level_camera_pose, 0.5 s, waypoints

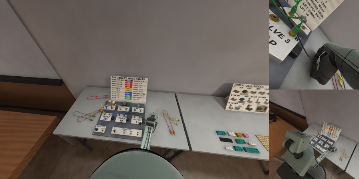R 184 891 454, 24 97 0, 22 -6 97, 0, tips 21 42 127, 27 67 129, 8 52 81, -14 49 72. Base. Head 3 44. Camera 889, 0 70 72, 100 0 0
R546723363524597500522494597000t500500500i500500500m500500500r500500500 B500500500 E500500

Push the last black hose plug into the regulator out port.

R546720363524597500521495598000t503517491i501484491m500501495r500502495
